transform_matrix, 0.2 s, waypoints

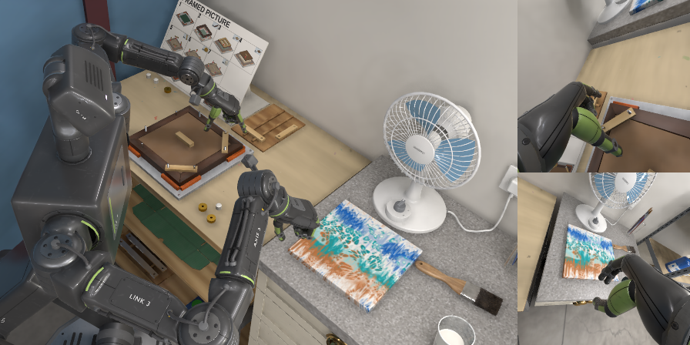R 491 -38 227, 0 0 -100, 94 34 0, 33, tips 15 23 124, 23 71 125, 6 71 125, -10 40 66, -21 39 60. L 322 466 95, 1 0 -100, -100 -1 -1, 71, tips 15 12 123, 15 -105 124, 6 -43 74, -10 -40 66, -21 -39 60. Base. Camera 341 -831 1191, 5 71 -70, 100 1 8
right matrix: -0.341 0.940 0.002 0.491 0.940 0.341 0.001 -0.038 0.001 0.002 -1.000 0.227; gripper: 0.033; thumb: 0.015 0.023 0.124; index: 0.023 0.071 0.125; middle: 0.006 0.071 0.125; ring: -0.010 0.040 0.066; little: -0.021 0.039 0.060
left matrix: 0.007 -1.000 0.013 0.322 -1.000 -0.008 -0.005 0.466 0.005 -0.013 -1.000 0.095; gripper: 0.071; thumb: 0.015 0.012 0.123; index: 0.015 -0.105 0.124; middle: 0.006 -0.043 0.074; ring: -0.010 -0.040 0.066; little: -0.021 -0.039 0.060
base: 0.000 0.000 0.000

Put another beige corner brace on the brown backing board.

right matrix: -0.341 0.940 0.002 0.491 0.940 0.341 0.001 -0.038 0.000 0.003 -1.000 0.227; gripper: 0.034; thumb: 0.015 0.022 0.124; index: 0.023 0.072 0.125; middle: 0.006 0.072 0.125; ring: -0.010 0.040 0.065; little: -0.022 0.039 0.060
left matrix: 0.055 -0.998 0.012 0.326 -0.998 -0.055 -0.005 0.468 0.006 -0.012 -1.000 0.096; gripper: 0.052; thumb: 0.015 -0.001 0.124; index: 0.015 -0.088 0.122; ring: -0.010 -0.040 0.065; little: -0.021 -0.039 0.059
